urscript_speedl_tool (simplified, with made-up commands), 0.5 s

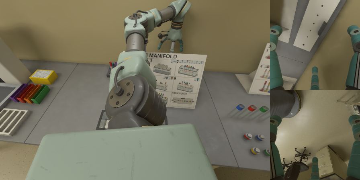R 342 158 -483, 1 100 0, 22 0 -98, 142, tips 0 -84 145, 73 42 146, -72 42 146. L 221 416 680, 0 100 0, -75 0 66, 142, tips 0 82 146, 71 -41 146, -71 -41 146. Base. Head 86 49. Camera 600, 0 75 66, 100 0 0

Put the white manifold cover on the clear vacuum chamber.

right: speedl(in_tool([0.000, 0.000, 0.000, 0.00, 0.00, 0.00]), a=5)
right: rq_move(0)
right: set_thumb([0.000, 0.000, 0.000])
right: set_index([0.000, 0.000, 0.000])
right: set_middle([0.000, 0.000, 0.000])
left: speedl(in_tool([0.002, 0.022, 0.122, 0.00, -0.01, -0.06]), a=5)
left: rq_move(0)
left: set_thumb([0.000, 0.000, 0.000])
left: set_index([0.000, 0.000, 0.000])
left: set_middle([0.000, 0.000, 0.000])
set_base([0.000, 0.000, 0.000])
set_head([0.00, 0.00])
